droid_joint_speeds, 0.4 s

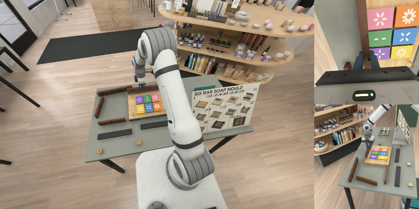R joints -13 43 91 -1 46 103, 639 131 923, 0 -1 -100, -100 0 0, 18. Torso joints 540. Base. Camera -3 137 1563, 59 -11 -80, -18 -98 0

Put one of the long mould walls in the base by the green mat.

[0.00, 0.04, 0.00, 0.00, -0.05, 0.00, 1.00, 0.000, 0.000, 0.000, 0.000]
